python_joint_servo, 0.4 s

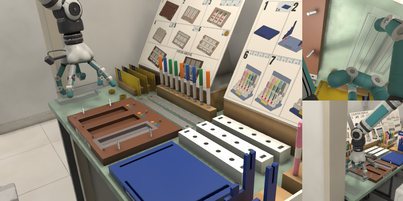R joints -15 13 125 -6 44 -34, 462 95 70, 0 -7 -100, 59 80 -6, 121, tips 0 -119 127, 62 -21 147, -13 -17 94, -40 53 147, -111 -36 129. Torso joints 571. Base. Camera 205 -822 392, 45 81 -39, 85 -52 -9
arm.servo_j([-0.271, 0.220, 2.183, -0.100, 0.759, -0.592])
arm.gripper.move(0.121)
arm.move_thumb(0.000, -0.119, 0.127)
arm.move_index(0.062, -0.021, 0.147)
arm.move_middle(-0.013, -0.017, 0.094)
arm.move_ring(-0.040, 0.053, 0.147)
arm.move_little(-0.111, -0.036, 0.129)
torso.move(0.571)
base.move(0.000, 0.000, 0.000)

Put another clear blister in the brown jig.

arm.servo_j([-0.066, 0.171, 2.212, -0.100, 0.769, -0.799])
arm.gripper.move(0.133)
arm.move_index(0.078, -0.030, 0.144)
arm.move_ring(-0.053, 0.065, 0.144)
arm.move_little(-0.112, -0.036, 0.129)
